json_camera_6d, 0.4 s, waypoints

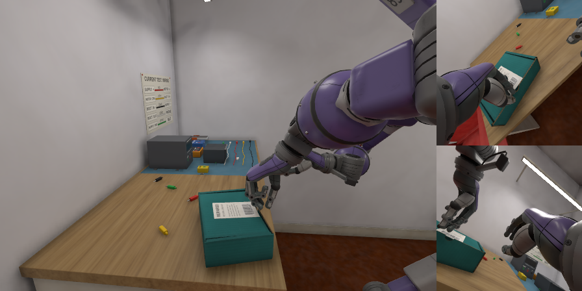R 186 68 685, -87 45 20, -49 -85 -18, 20, tips 15 29 124, 24 64 125, 6 64 125, -10 40 66. L 117 146 558, 8 97 23, 94 0 -35, 3, tips 15 -38 125, 24 -56 126, 7 -56 126, -10 -40 66. Base. Camera 375, -2 -97 -25
{"right": {"position": [0.186, 0.068, 0.685], "rotation": [-0.090, 0.254, -0.963, -0.488, -0.854, -0.180], "gripper": 0.020, "thumb": [0.015, 0.029, 0.124], "index": [0.024, 0.064, 0.125], "middle": [0.006, 0.064, 0.125], "ring": [-0.010, 0.040, 0.066]}, "left": {"position": [0.117, 0.146, 0.558], "rotation": [0.344, -0.246, 0.906, 0.935, 0.004, -0.354], "gripper": 0.003, "thumb": [0.015, -0.038, 0.125], "index": [0.024, -0.056, 0.126], "middle": [0.007, -0.056, 0.126], "ring": [-0.010, -0.040, 0.066]}, "base": [0.000, 0.000, 0.000]}

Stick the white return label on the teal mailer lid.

{"right": {"position": [0.186, 0.068, 0.685], "rotation": [-0.091, 0.254, -0.963, -0.488, -0.854, -0.179], "gripper": 0.020, "thumb": [0.015, 0.028, 0.124], "index": [0.024, 0.064, 0.125], "middle": [0.006, 0.064, 0.126], "ring": [-0.010, 0.040, 0.066]}, "left": {"position": [0.134, 0.115, 0.489], "rotation": [0.344, -0.245, 0.906, 0.935, -0.001, -0.355], "gripper": 0.030, "thumb": [0.015, -0.024, 0.125], "index": [0.023, -0.069, 0.125], "middle": [0.006, -0.070, 0.125], "ring": [-0.010, -0.040, 0.066]}, "base": [0.000, 0.000, 0.000]}
